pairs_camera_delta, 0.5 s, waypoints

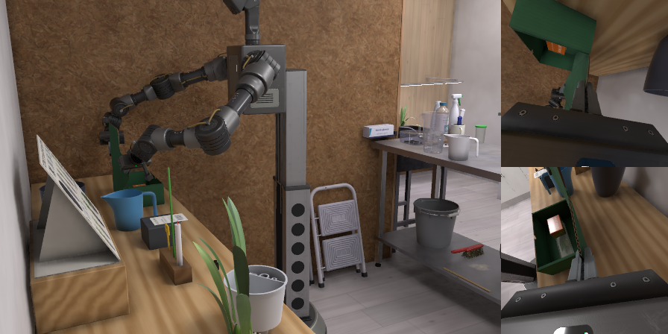R -636 -64 2222, 18 77 -61, -98 7 -20, 2. L -481 12 1891, -49 36 80, -81 15 -56, 2. Base. Camera 624, -2 -97 -23

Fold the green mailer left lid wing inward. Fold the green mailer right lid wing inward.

R: position x=+20 y=+0 z=+2 rotation rx=+0.2 ry=+15.7 rz=+3.6 grip=-2 | L: position x=+13 y=-3 z=+13 rotation rx=-0.4 ry=-15.9 rz=-4.0 grip=-2 | base forward=+0 left=+0 turn_left=+0.0
